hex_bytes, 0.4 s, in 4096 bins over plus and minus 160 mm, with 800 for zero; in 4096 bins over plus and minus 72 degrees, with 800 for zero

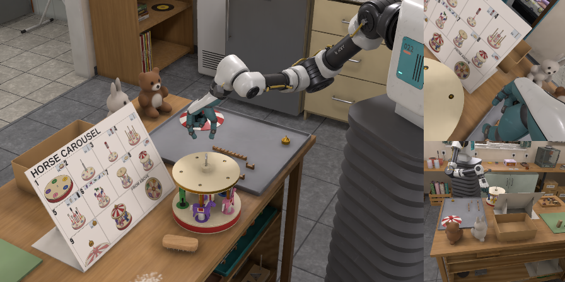R -29 885 1427, 9 98 -15, -96 12 23, 23, tips 15 21 124, 15 73 126, 6 43 74, -9 40 66, -21 39 59. Base. Camera 1860, 0 54 84, 100 0 0

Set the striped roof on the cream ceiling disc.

4E59207E18427DD901C33800800800800800800800800800800800800800800800800800800
